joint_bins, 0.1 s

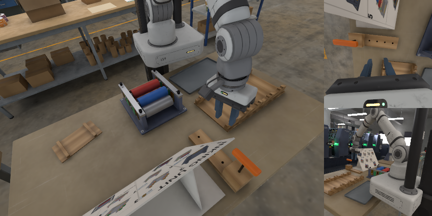R joints 3 38 92 3 45 63, 660 -26 168, 8 4 -100, -93 -37 -8, 34. Torso joints 603. Base. Camera 893 -272 552, -66 17 -73, 35 93 -9

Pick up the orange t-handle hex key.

128 131 122 128 132 114 78 128 128 128 128
